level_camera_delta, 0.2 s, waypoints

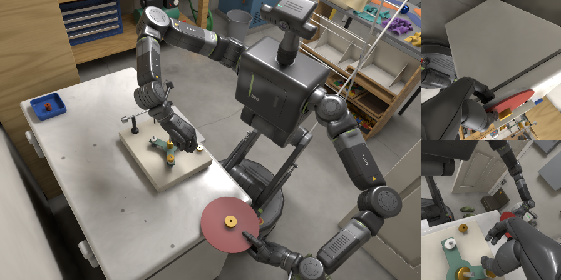R -13 784 647, 0 100 0, 94 0 -33, 30, tips 15 24 124, 24 69 126, 6 69 125, -10 41 65, -21 40 59. L 203 900 386, -75 -24 62, 18 -97 -15, 10, tips 14 -35 124, 23 -60 125, 5 -60 125, -10 -43 56, -22 -41 51. Base. Camera 1756, 8 75 65, 99 -10 0

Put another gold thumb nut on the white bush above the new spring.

R525500518500448499500t500500500i500500500m500500501r500500500l500499501 L500498501502500501490t507455472i495530483m500524486r500500500l501501501 B500500500
